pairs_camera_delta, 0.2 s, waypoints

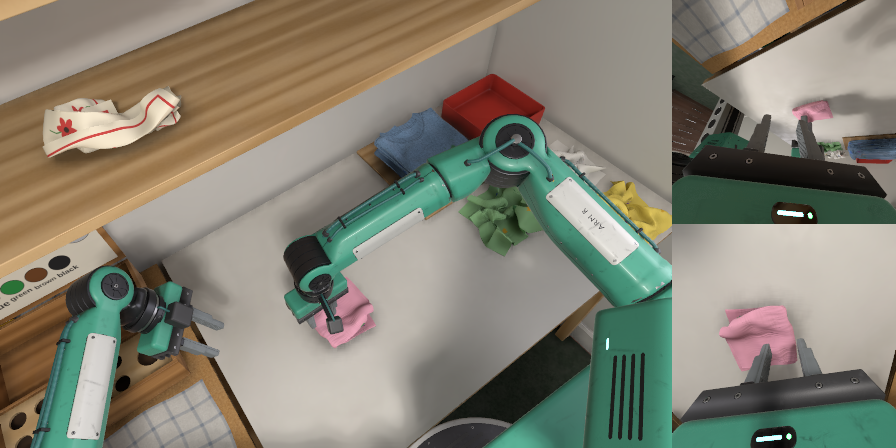R -29 184 936, 7 57 82, -82 50 -28, 38. L -215 199 810, 62 46 63, 3 -82 57, 38. Base. Camera 938, -7 -58 -81

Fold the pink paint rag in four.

R: position x=+0 y=-3 z=+2 rotation rx=-0.1 ry=-0.1 rz=-0.1 | L: position x=+0 y=+5 z=-6 rotation rx=-0.8 ry=+0.0 rz=-2.1 | base forward=+0 left=+0 turn_left=+0.0
